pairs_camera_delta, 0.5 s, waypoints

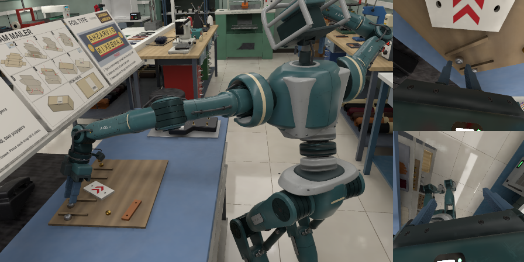R 524 -360 1464, 4 90 43, 90 -22 38, 110. L -400 209 1014, -26 96 13, 67 28 -69, 30. Base. Camera 646, -5 -90 -43

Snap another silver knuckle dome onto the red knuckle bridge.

R: position x=-1 y=+0 z=+0 rotation rx=-0.1 ry=+0.0 rz=+0.0 | L: position x=-5 y=+18 z=+3 | base forward=+0 left=+0 turn_left=+0.0
